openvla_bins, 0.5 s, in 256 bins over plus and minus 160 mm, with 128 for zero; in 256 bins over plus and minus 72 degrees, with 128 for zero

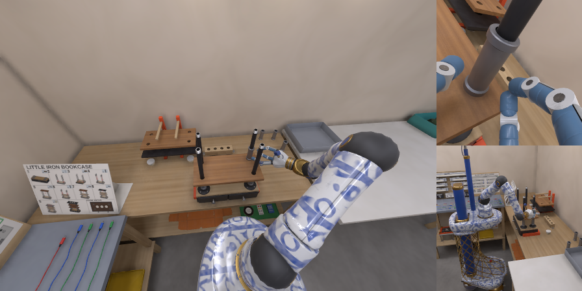R 223 38 791, -73 -29 62, 66 -54 53, 32, tips 0 -56 147, 7 4 147, -7 4 147. Base. Head -6 46. Camera 1609, 0 -70 -72

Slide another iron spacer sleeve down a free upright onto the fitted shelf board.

200 114 177 124 148 144 57 128 128 128 128 128 128 128 128 128 128 128 128 128 128
